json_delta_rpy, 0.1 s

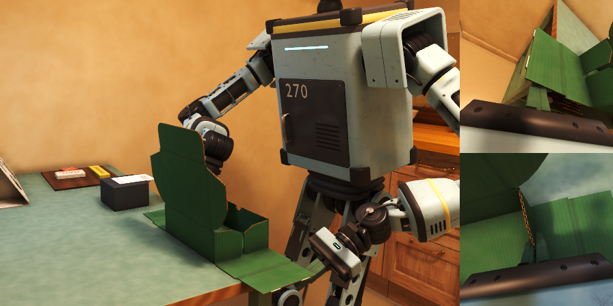R 441 -53 819, 41 2 -91, 4 -100 -1, 2. L 357 287 773, 83 -17 -53, 3 -93 36, 0. Base. Camera 923 895 1205, -53 -83 -19, -84 54 2

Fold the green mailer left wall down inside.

{"right": {"grip": 0.00}, "left": {"position": {"x": -0.1, "y": 0.9, "z": 7.8}, "rotation": {"roll": -0.6, "pitch": 0.7, "yaw": -0.5}}}
